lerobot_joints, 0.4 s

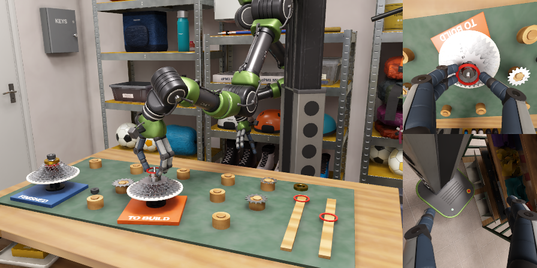R joints 2 -48 121 0 -100 -62, 92 -142 844, -4 56 -82, 63 66 42, 126, tips 0 -75 146, 12 74 147, -12 74 147. L joints 49 32 79 40 -104 105, 500 609 1026, -1 1 -100, 79 -61 -1, 37, tips 0 25 145, 12 -28 147, -12 -29 147. Torso joints 728. Base. Camera 427 1541 1352, -6 -97 -24, -100 7 -2
{"right_j1.pos": 2.1, "right_j2.pos": -47.9, "right_j3.pos": 121.5, "right_j4.pos": -0.2, "right_j5.pos": -99.5, "right_j6.pos": -61.8, "right_grip.pos": 100, "right_thumb_x.pos": 0.0, "right_thumb_y.pos": -74.9, "right_thumb_z.pos": 145.6, "right_index_x.pos": 11.5, "right_index_y.pos": 73.7, "right_index_z.pos": 146.7, "right_middle_x.pos": -11.5, "right_middle_y.pos": 73.7, "right_middle_z.pos": 146.7, "left_j1.pos": 49.5, "left_j2.pos": 31.5, "left_j3.pos": 78.5, "left_j4.pos": 40.5, "left_j5.pos": -103.5, "left_j6.pos": 105.3, "left_grip.pos": 29, "left_thumb_x.pos": 0.0, "left_thumb_y.pos": 25.3, "left_thumb_z.pos": 145.2, "left_index_x.pos": 11.5, "left_index_y.pos": -28.5, "left_index_z.pos": 146.7, "left_middle_x.pos": -11.5, "left_middle_y.pos": -28.6, "left_middle_z.pos": 146.8, "t1.pos": 727.6, "forward.pos": 0.0, "left.pos": 0.0, "turn_left.pos": 0.0}

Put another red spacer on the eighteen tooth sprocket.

{"right_j1.pos": 2.2, "right_j2.pos": -47.9, "right_j3.pos": 121.5, "right_j4.pos": -0.2, "right_j5.pos": -99.5, "right_j6.pos": -61.9, "right_grip.pos": 100, "right_thumb_x.pos": 0.0, "right_thumb_y.pos": -74.8, "right_thumb_z.pos": 145.6, "right_index_x.pos": 11.5, "right_index_y.pos": 73.6, "right_index_z.pos": 146.8, "right_middle_x.pos": -11.5, "right_middle_y.pos": 73.6, "right_middle_z.pos": 146.8, "left_j1.pos": 49.5, "left_j2.pos": 31.2, "left_j3.pos": 77.5, "left_j4.pos": 40.3, "left_j5.pos": -102.6, "left_j6.pos": 104.5, "left_grip.pos": 17, "left_thumb_x.pos": 0.0, "left_thumb_y.pos": 20.9, "left_thumb_z.pos": 144.4, "left_index_x.pos": 11.5, "left_index_y.pos": -26.0, "left_index_z.pos": 146.4, "left_middle_x.pos": -11.5, "left_middle_y.pos": -25.3, "left_middle_z.pos": 146.5, "t1.pos": 727.6, "forward.pos": -0.1, "left.pos": 0.1, "turn_left.pos": 0.0}
